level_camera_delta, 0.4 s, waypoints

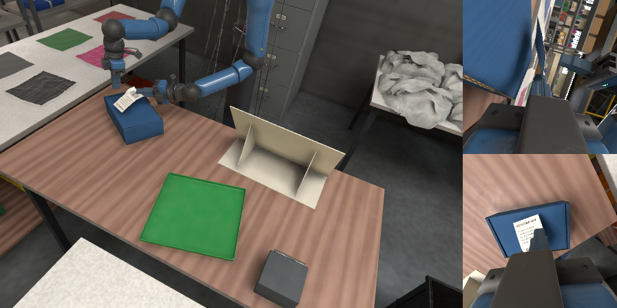R -386 682 1019, -9 99 -6, -56 0 83, 0. L -303 726 1050, -99 16 6, -16 -99 -4, 0. Base. Camera 863, 9 70 70, 99 -12 0

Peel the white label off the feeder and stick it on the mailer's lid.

R499500500500500500500 L503505507500518500500 B500500500
